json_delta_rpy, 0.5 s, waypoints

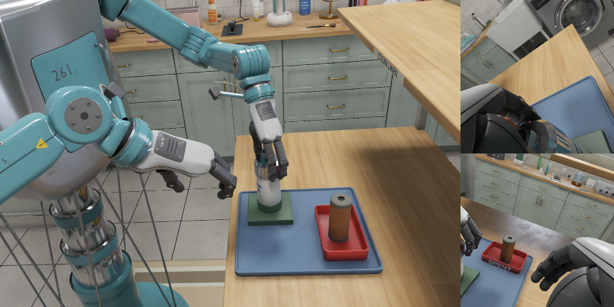R 422 -166 1034, -4 40 -91, 99 10 0, 55, tips 15 12 124, 21 82 125, 4 82 125. L 484 57 936, 0 1 -100, -56 83 1, 68, tips 15 -5 125, 21 -88 126, 4 -88 126. Base. Camera 621 -611 1378, -26 82 -51, 96 26 -9

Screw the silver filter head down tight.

{"right": {"position": {"x": 0.1, "y": -0.1, "z": -0.3}, "thumb": {"thumb_x": 0.1, "thumb_y": -0.2, "thumb_z": 0.0}, "index": {"index_x": 0.0, "index_y": 0.2, "index_z": 0.0}, "middle": {"middle_x": 0.0, "middle_y": 0.2, "middle_z": 0.0}}, "left": {"position": {"x": 3.3, "y": -1.0, "z": 0.7}, "rotation": {"roll": -0.3, "pitch": 0.2, "yaw": 63.3}, "grip": 0.70, "thumb": {"thumb_x": 0.4, "thumb_y": 0.6, "thumb_z": 0.0}, "index": {"index_x": -0.6, "index_y": 0.1, "index_z": 0.0}, "middle": {"middle_x": 0.0, "middle_y": 0.5, "middle_z": 0.0}}, "base": {"forward": -0.2, "left": 0.1, "turn_left": 0.0}}
